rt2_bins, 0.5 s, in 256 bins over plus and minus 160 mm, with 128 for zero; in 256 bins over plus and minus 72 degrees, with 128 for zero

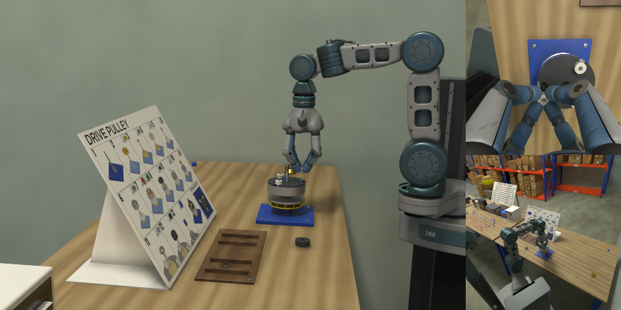R 279 -339 144, -1 0 -100, -38 -92 0, 12, tips 0 -16 157, 17 0 157, 0 15 158, -15 0 157. Base. Camera 1599 252 473, -83 -51 -21, -52 85 1

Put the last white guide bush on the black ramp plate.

0 133 129 121 128 128 128 255 128 128 128 128 128 128 128 128 128 128 128 128 128 128 128
